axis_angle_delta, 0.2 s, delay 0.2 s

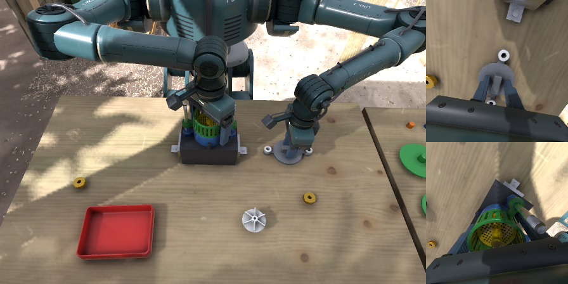R 392 6 101, 1 0 -100, -71 -70 0, 93. L 395 224 22, -1 0 -100, -100 1 1, 32. Base. Camera 822 7 640, -58 1 -81, -1 100 2

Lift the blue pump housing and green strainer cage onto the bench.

right position: 0.0 0.0 -0.1; gripper: 6.8
left position: 0.0 0.0 0.0
